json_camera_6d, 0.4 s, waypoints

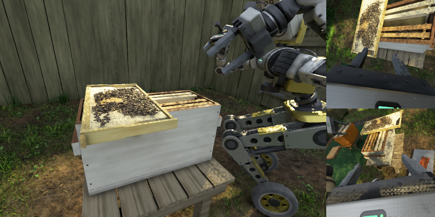R 295 -357 894, -59 68 -44, -68 -13 72, 110. L 155 -130 423, -71 53 47, 71 47 53, 68. Camera 466, 4 -93 -37
{"right": {"position": [0.295, -0.357, 0.894], "rotation": [-0.430, -0.721, -0.544, -0.684, -0.134, 0.718], "gripper": 0.110}, "left": {"position": [0.155, -0.130, 0.423], "rotation": [-0.062, -0.705, 0.706, 0.706, 0.470, 0.530], "gripper": 0.068}}

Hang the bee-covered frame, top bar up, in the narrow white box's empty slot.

{"right": {"position": [0.295, -0.357, 0.894], "rotation": [-0.430, -0.721, -0.544, -0.684, -0.133, 0.717], "gripper": 0.110}, "left": {"position": [0.121, -0.104, 0.413], "rotation": [0.152, -0.489, 0.859, 0.773, 0.600, 0.205], "gripper": 0.057}}
